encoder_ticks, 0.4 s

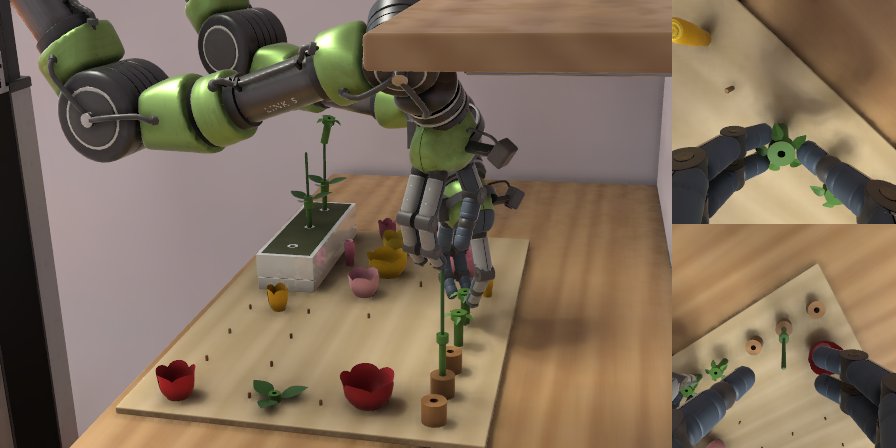R joints 9 28 82 38 -94 116, 653 -242 191, 0 0 -100, -44 -90 0, 43, tips 0 -30 146, 12 29 147, -12 30 147. L joints -22 31 54 25 -53 138, 650 -50 60, 0 0 -100, 58 -81 0, 18, tips 0 18 146, 12 -17 147, -12 -17 147. Torso joints 768. Base. Camera 797 -1203 546, -25 91 -32, 97 25 -4
2149,2365,2981,2481,974,3365,43,0,-30,146,12,29,147,-12,30,147,1796,2405,2664,2335,1449,3622,18,0,18,146,12,-17,147,-12,-17,147,768,0,0,2048

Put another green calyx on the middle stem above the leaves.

2149,2365,2983,2481,974,3365,43,0,-31,145,12,29,147,-12,29,147,1807,2314,2928,2301,1286,3691,3,0,14,144,12,-12,146,-12,-15,146,768,0,0,2048
